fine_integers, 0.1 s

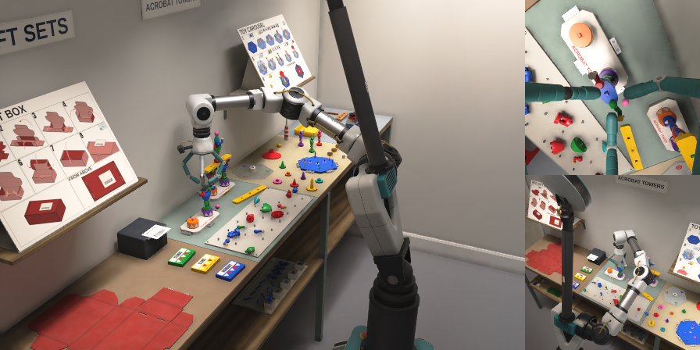R 701 -1 103, 0 1 -100, 45 -90 0, 32, tips 0 -22 168, 19 11 168, -20 11 168. Camera -229 1682 1002, 35 -84 -40, -92 -39 0
70142,-94,10321,-30534,-7176,-21,3196,0,-2243,16768,1926,1100,16766,-1961,1108,16763

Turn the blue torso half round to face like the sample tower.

70040,-92,9978,-30534,-7176,-9,3291,0,-2370,16743,2031,1199,16761,-1941,1094,16761
